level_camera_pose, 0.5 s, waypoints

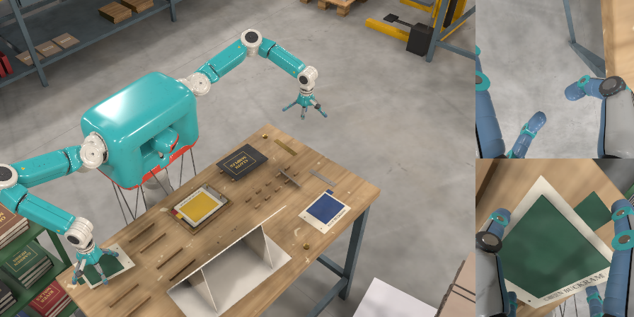R -554 1432 912, 0 100 -1, -65 1 76, 124, tips 0 -68 124, 81 0 119, 0 69 124, -83 0 118. L 247 1431 1703, -1 100 -1, -26 -1 -96, 33, tips 0 24 112, 96 0 109, 0 -23 111, -96 0 109. Base. Camera 1494, -3 71 71, 100 4 0
R361858478500600499435501576124t500500500i500500500m500500500r500500500 L562858676499600499474499404033t500500500i500500500m500500500r500500500 B500500500

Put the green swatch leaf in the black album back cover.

R362861478500600499435501576109t500528504i496500502m500457502r507500504 L562858676499600499474499404034
